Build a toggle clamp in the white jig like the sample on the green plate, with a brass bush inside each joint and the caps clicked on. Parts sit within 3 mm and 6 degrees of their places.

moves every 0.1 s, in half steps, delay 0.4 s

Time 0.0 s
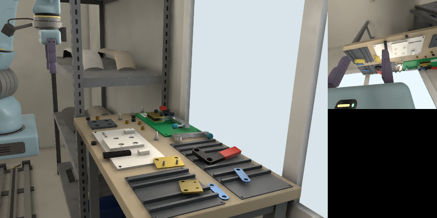C514 R429525445500600501458499591072e379448503

hold
B500497500
B500489500
B500477500
B500466500
B500456500
B500448500
B500443500
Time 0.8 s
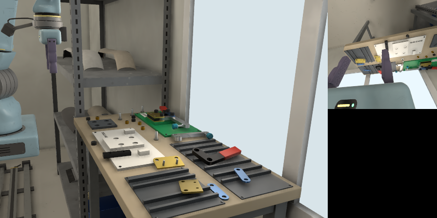C514 R431525439500600501458499591072e381448499

B500439500
B500435501
B500436501
B500438500
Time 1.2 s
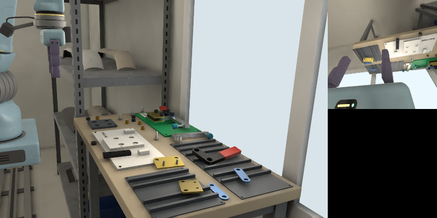C514 R440525421500600501458499591072e390448480

B500443500
B500448500
B500456500
B500465500
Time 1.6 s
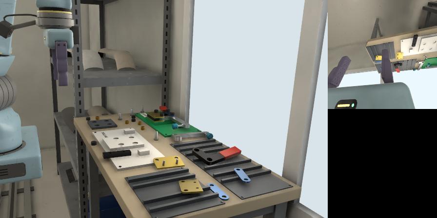C514 R451525396500600501458499591072e402448455

B500476500
B500488500
hold
hold
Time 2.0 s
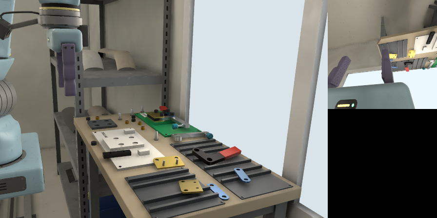C514 R460525378500600501458499591072e410448437

hold
hold
hold
hold
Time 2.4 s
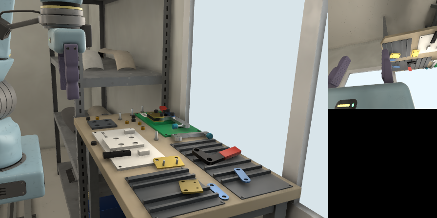C514 R461525376500600501458499591072e411448434

R506506523500500500460
R513514550500500500460
R524524583500500500460
R529532604500500500460
R532534616500500500467
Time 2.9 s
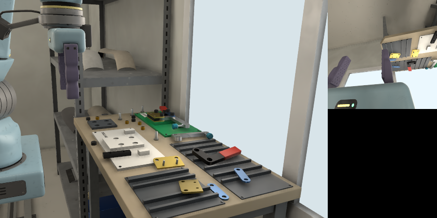C514 R461526377500600501458499591072e411448435

R531534618
R533536620
R534536621
R533534620
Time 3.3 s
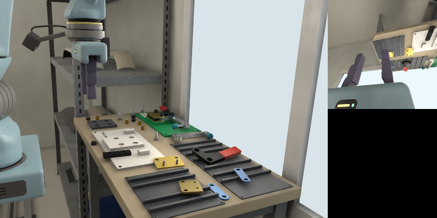C514 R467532398500600501458499591024e406447439

R531534620501500498500
R532536622
R531536620
R533536620
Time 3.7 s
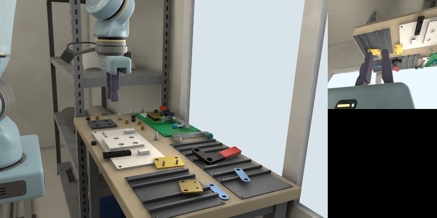C514 R475541427499600500458499591019e407447445

R533534620
R531534618
R531536620
R533536618
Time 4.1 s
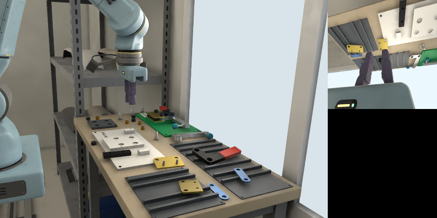C514 R481547450500600500458500591019e414449453

R532536622
R531542618502500499500e541540572
R528552608
R526572590
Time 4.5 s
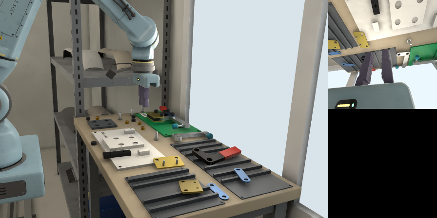C514 R487555475500600500458500591019e424454465

R520588569
R512580538
R504562515
R500532500
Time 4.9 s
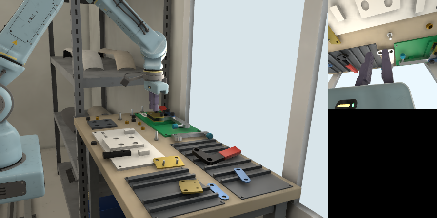C514 R494569501500600500458499591019e433464480

hold
hold
hold
R500514494
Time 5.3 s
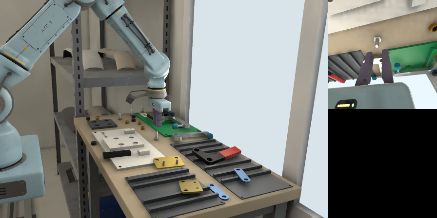C514 R495580504500600501458499591019e440472486

R499526490
R498534492
R498534499
R500522500
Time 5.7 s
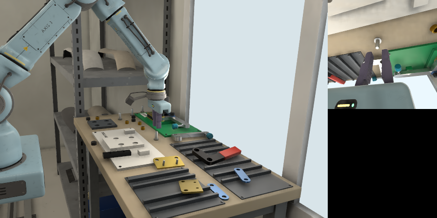C514 R495581504500600501458499591019e440472486

hold
R499500498
R500500500500500500481
hold
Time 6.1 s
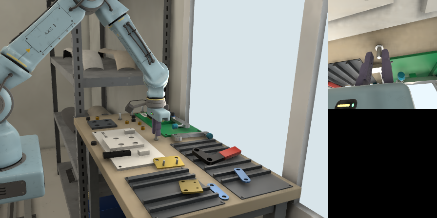C514 R494587503500600501458499591019e443475487

hold
hold
hold
hold
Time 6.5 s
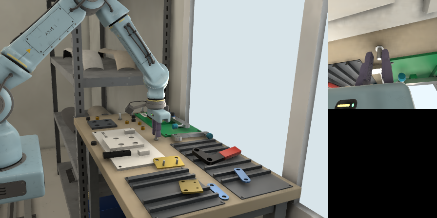C514 R494587503500600501458499591011e443475487

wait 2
R498482499
R494466491
R475460467
R456464441
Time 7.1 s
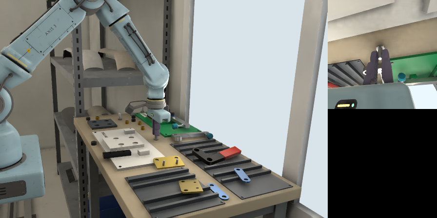C514 R494587503500600501458499591008e443475487

R441474424
R438490421
R454508442
R473518466
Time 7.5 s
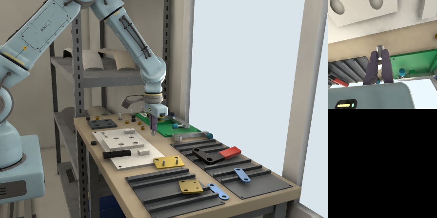C514 R489580496500600501458499591008e438467481

R488516485
hold
hold
hold
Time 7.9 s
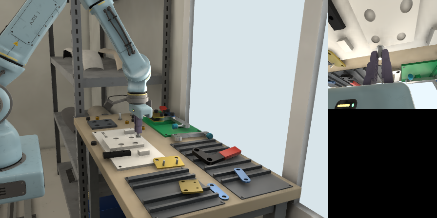C514 R479580483500600501458499591008e434462474

hold
R499504498
R498506494
R498508492
R498508494
R499510498
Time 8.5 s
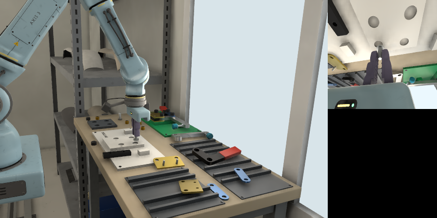C514 R479581483500600501458499591008e435462474

R500512500
hold
hold
R500502500
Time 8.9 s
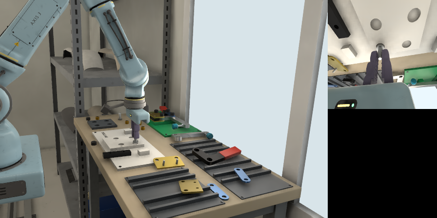C514 R478583481500600501458499591008e436463473

hold
R500502500501500502510
R500502500501500502509
R500502500500500500500
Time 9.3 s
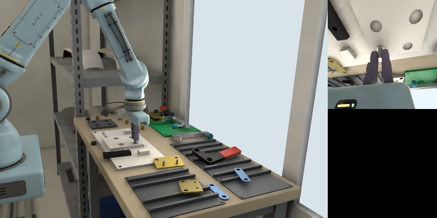C514 R478584481500600501458499591008e436464473

hold
hold
hold
R499484504
R495468514
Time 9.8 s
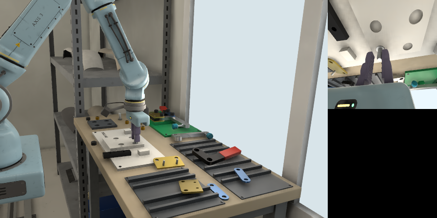C514 R478584481500600501458499591018e437464473

R487462545
R477468578
R467478606
R461488622e459508564
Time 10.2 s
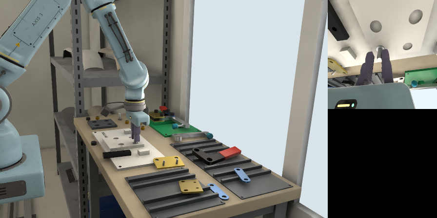C514 R478582482500600501458499591018e434462473

R460496626
R462498625
R462498625
R461498628
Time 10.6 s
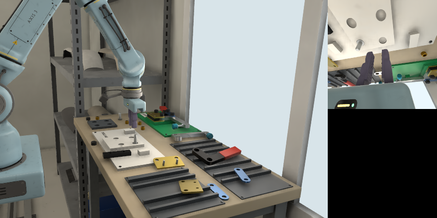C514 R473576500500600501458499591018e425461483

R462498625
R462498625
R460502626
R464510615
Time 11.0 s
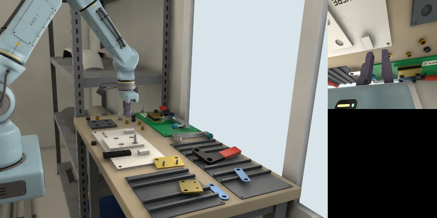C514 R464575527500600500458500591017e418466497

R474522583
R486530549502500499500
R495520520
hold
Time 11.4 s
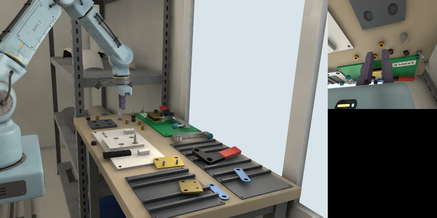C514 R456575554500600500458500591017e413474510

R500500500
R500500500
hold
hold
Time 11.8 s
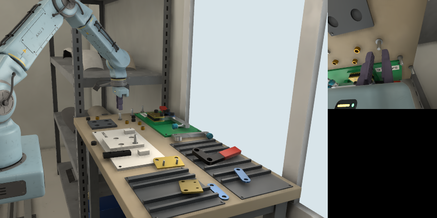C514 R453580564500600501458499591018e412478514

R503514497
R505528497
R503536497
R500534500
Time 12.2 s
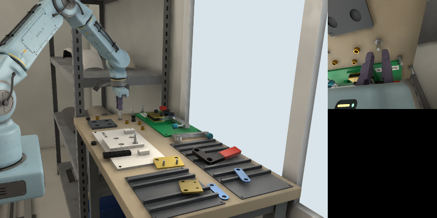C514 R453580564500600501458499591018e412478514

R500522500
R500508500
hold
R498500501500498500482
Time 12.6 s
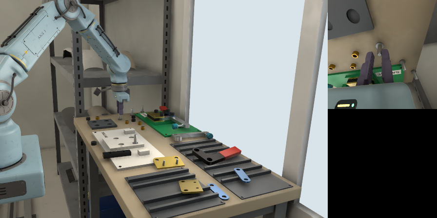C514 R454587563500600501458499591018e414482517

hold
hold
hold
hold
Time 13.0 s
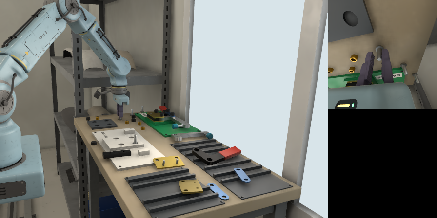C514 R454588563500600501457499590013e414482517

hold
R501480498
R505462486
R514458451e495462466
